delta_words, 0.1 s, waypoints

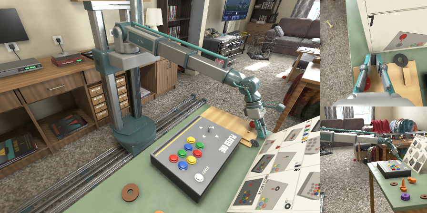R 466 493 506, 35 85 -40, -75 0 -66, 13. Base. Camera 513, 0 57 82, 100 -1 0

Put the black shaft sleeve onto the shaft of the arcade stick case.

R up 8 tipaway 0 close 6 B500501500
